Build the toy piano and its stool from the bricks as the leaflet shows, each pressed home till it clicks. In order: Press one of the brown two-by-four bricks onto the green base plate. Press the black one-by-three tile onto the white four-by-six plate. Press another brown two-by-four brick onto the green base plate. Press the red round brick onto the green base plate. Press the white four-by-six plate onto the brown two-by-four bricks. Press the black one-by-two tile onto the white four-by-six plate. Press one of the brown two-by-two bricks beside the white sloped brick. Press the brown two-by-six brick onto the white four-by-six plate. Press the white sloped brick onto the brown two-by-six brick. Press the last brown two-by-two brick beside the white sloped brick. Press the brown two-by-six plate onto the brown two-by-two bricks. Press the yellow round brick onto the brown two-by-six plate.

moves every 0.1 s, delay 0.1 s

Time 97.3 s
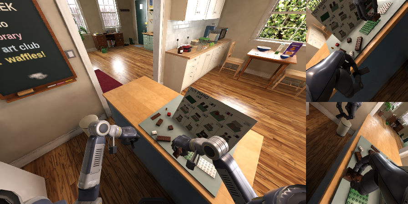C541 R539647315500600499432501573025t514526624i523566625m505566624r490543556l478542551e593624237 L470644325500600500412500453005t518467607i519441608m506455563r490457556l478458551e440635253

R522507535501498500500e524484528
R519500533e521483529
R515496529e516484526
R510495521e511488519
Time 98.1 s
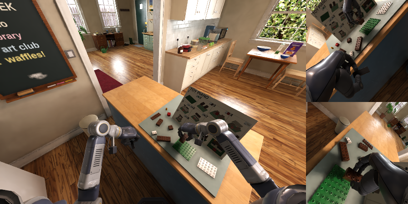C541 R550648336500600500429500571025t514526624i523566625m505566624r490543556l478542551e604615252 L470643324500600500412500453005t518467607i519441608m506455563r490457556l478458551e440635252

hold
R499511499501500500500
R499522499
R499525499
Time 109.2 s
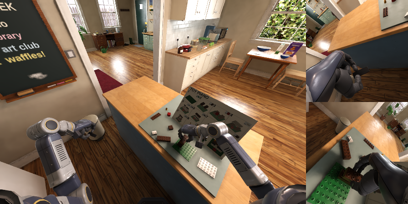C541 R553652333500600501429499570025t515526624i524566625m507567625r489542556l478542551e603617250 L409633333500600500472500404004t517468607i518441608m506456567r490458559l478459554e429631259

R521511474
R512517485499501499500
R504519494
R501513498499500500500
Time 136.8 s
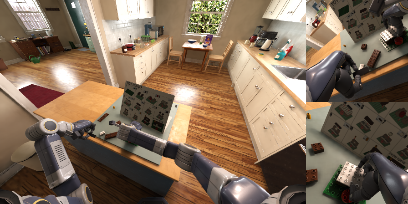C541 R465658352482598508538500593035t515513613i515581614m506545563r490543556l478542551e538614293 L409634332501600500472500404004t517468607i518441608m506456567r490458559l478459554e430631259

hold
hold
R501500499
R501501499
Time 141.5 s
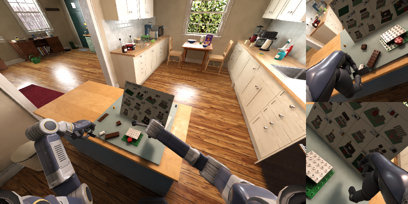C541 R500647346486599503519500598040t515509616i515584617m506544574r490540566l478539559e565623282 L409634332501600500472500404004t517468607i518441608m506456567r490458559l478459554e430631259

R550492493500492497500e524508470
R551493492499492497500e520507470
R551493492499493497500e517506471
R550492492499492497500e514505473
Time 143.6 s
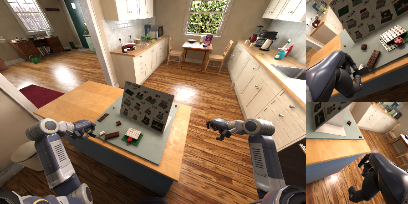C541 R590633334500600500469500595040t515509616i515584617m506544575r490540566l478539559e596622245 L409634332500600500472500404004t517468607i518441608m506456567r490458559l478459554e429631259

L502499502
L506497507500501500500
L510495512500502499500e491496505
L515494517500502498500e487495506
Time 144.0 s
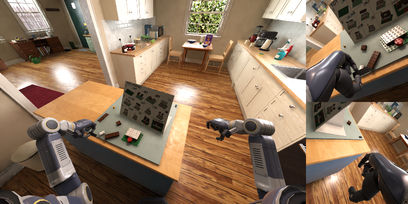C541 R590633334500600500469500595040t515509616i515584617m506544575r490540566l478539559e596622245 L411633335501600500471500404004t517468607i518441608m506456567r490458559l478459554e428630261

L519493520500502498500e486493508
L525493522499502498500e484491510
L530494523499503497500e483490510
L536495523500503497500t500497498i501504499e482489510
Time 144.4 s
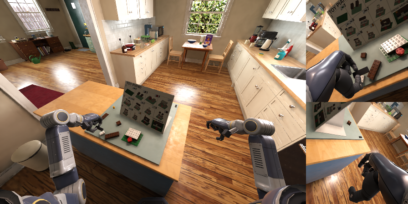C541 R590633334500600500469500595040t515509616i515584617m506544575r490540566l478539559e596622245 L421630344504600498467499406004t517468607i518441608m506456567r490458559l478459554e421627265

L540498521500503497500t500496497m500500499l500500499e482488510
L542503518499503496500i501505498r500499499e483487509
L543507513499503496500t500496497i501506497m500499498r500499498l500499498e484488507
L542511508499503496500t500495497i501507496m500499498e485489504
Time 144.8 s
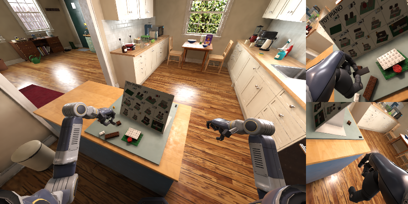C541 R590633334500600500469500595040t515509616i515584617m506544575r490540566l478539559e596622245 L436630353508600496463499407004t517467606i519441609m506456566r490458559l478459553e415622268

L540515503500502496500i501508496m500499498r499499498l500499498e486490502
L536519498500502496500m500500498e487492499
L532521494499501496500e489494498
L526521492499500496500e490494497
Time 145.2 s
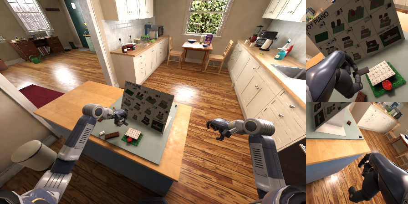C541 R590633334500600500469500595040t515509616i515584617m506544575r490540566l478539559e596623245 L456638354513599494459499409004t517467606i518441609m506455563r490457556l478458551e407617269

L521520491t500496497i501507496e492496495
L516518490500500498500t500495497e493497495
L512516490500500498500t500497498i501506497e493497496
L508512492500500498500t500499498i501505497m500500501r500500501l501501501e495497497
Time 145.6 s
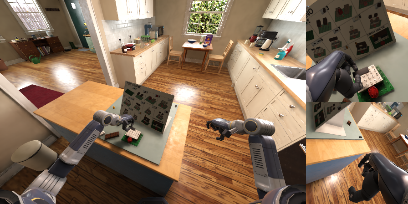C541 R590633334500600500469500595040t515509616i515584617m506544575r490540566l478539559e596623245 L465647351517598492459500409004t517467606i518441609m506455563r489457556l478458551e403615267

L505508494t500499499m500501502r500501502l501501502e497498498
L502505496m500501503e499499500
Lr500501502
hold
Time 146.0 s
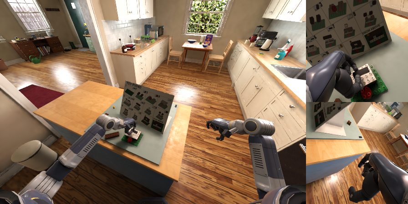C541 R590633334500600500469500595040t515509616i515584617m506544575r490540566l478539559e596622245 L467650349518598492459500409004t517468607i518441609m506456565r490458558l478459553e402615266

hold
hold
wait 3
L500508498499499500500
L500518498
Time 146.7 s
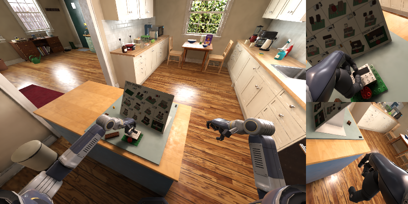C541 R590633334500600500469500595040t515509616i515584617m506544575r490540566l478539559e596622245 L467652349518598492460500408004t517468607i518441609m506456566r490458559l478459553e403616266

L500520498
L500517499
L500510499
L500503499
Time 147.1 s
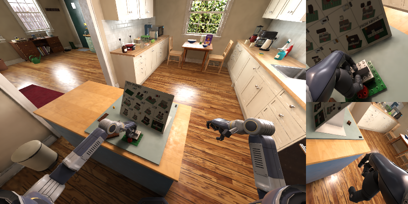C541 R590633334500600500469500595040t515509616i515584617m506544575r490540566l478539559e596622245 L467659348518598491460499408004t517468607i518441609m506456566r490458559l478459553e405618264

hold
hold
L500501499501499500500
L500502499501498499500
L501502499
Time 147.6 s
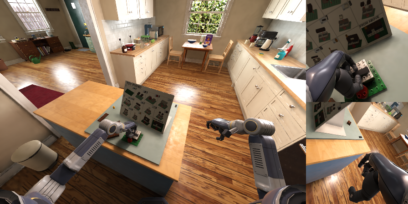C541 R590633334500600500469500595040t515509616i515584617m506544575r490540566l478539559e596622245 L467660348518598492461500408004t517468607i518441609m506456566r490458559l478459553e406619263

L500503499
L500503499
L500502499
hold
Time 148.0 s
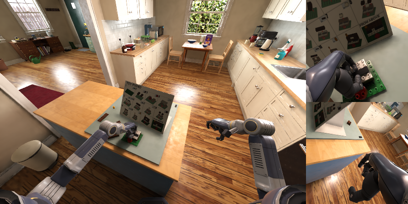C541 R590633334500600500469500595040t515509616i515584617m506544575r490540566l478539559e596622245 L468661349519598493462500408004t517468607i518441608m506456566r490458559l478459553e406619262

Lt500497498m500500501
Li501506497m500499500r500500499
L500501499t499496498m500499499r500499498l500500499
Lt500493496i502509495
Lt501486492i503515491r500499500
L500502499t502479487i505521485
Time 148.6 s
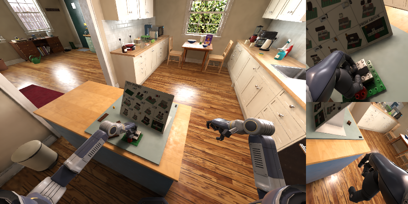C541 R590633334500600500469500595040t515509616i515584617m506544575r490540566l478539559e596622245 L468661349519598493462501408004t518467607i519441608m506455565r490457557l478459552e406619263

L500501498t502477486i504522484m500500499r500500499
L500500498t502482490i503518489r500500499
Lt501494497i501507497
Lt500501500i500499500m500500501r500500501
Lt500503500i500498500m500500501
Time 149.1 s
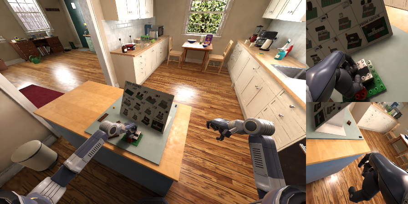C541 R590633334500600500469500595040t515509616i515584617m506544575r490540566l478539559e596622245 L468661349519598493462501408004t517467607i519441609m506455564r490457557l478459552e406619262

Lt500504501i500496500
L500499499t500505501i500495500
Lt500506501i499493499m500501504r500500502l500501503
Li499496499m500501505r500500503
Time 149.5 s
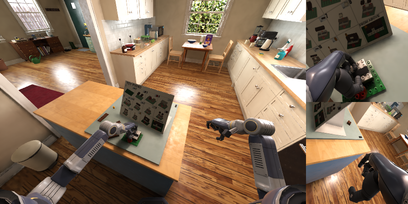C541 R590633334500600500469500595040t515509616i515584617m506544575r490540566l478539559e596622245 L468661348519598492462500408012t517472607i519436608m506455566r490457559l478459553e406619262

L499499499t500496500i500505500m500501508r500502508l501502507
L499495499t500495499i500505500
L500491499t500495499i500505500
L504493498t500497499i500505500
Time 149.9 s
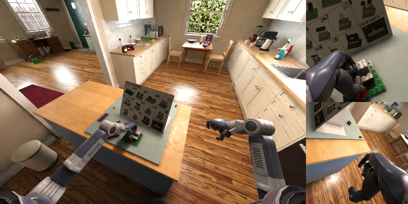C541 R590633334500600500469500595040t515509616i515584617m506544575r490540566l478539559e596622245 L468659348519598493462500408006t517469606i518439608m506457574r490459566l479461559e406619263

L507497496t500498500
L506500497t500498500i501505500
L502501499t500497500i501505500e499497503
L500502499t500496500i501505500
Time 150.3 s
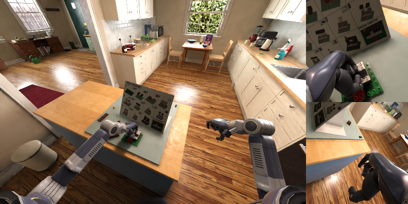C541 R590633334500600500469500595040t515509616i515584617m506544575r490540566l478539559e596622245 L470659348519598493462500408001t517466606i519445608m506457574r490459566l479461560e406619263

L499502499i500505500
L499502499t500497500
L499503499t500497500
L500506499t500496500
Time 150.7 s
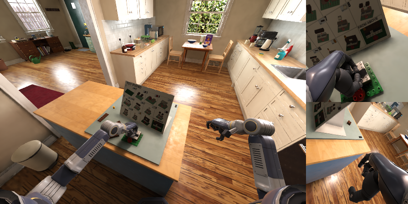C541 R590634334500600500469500595040t515509616i515584617m506544575r490540566l478539559e596623245 L470660348519598493462501408000t518463607i519449608m506457574r490459566l479461560e406619263

L500509498t500496500
L500511498t500496500
L499513499499500501500
hold
